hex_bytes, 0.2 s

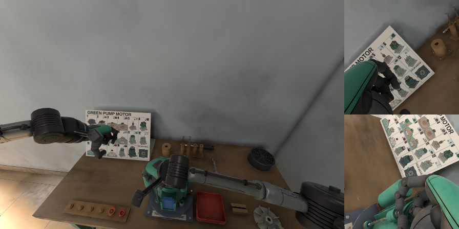R -61 481 246, 1 100 0, -62 1 78, 0, tips 14 37 106, 26 54 107, 7 45 76, -10 41 69, -21 39 62. L -237 376 319, 1 100 1, -26 1 -97, 21, tips 17 -22 106, 17 -72 107, 7 -43 74, -10 -40 66, -21 -39 60. Base. Camera 692, 0 57 82, 100 0 0

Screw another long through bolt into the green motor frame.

800800800800800800FFF81C8047EC7F2800803800800800800800800800800800800800800800800800C70800800800800800800800800800800800800800800800800800800
